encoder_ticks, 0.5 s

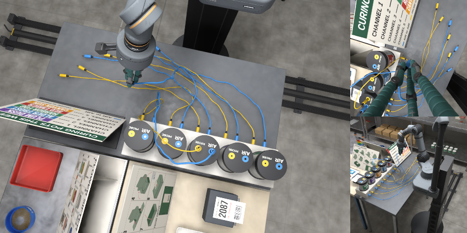R joints 46 -31 12 116 -22 45 -166, 517 -240 288, 20 -17 -97, -55 -84 3, 17. Torso joints 841. Base. Camera 769 -69 1058, -20 -1 -98, -19 98 3
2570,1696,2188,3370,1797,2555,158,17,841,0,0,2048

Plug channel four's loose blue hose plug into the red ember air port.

2582,1718,2262,3195,2021,2674,79,0,841,0,0,2048
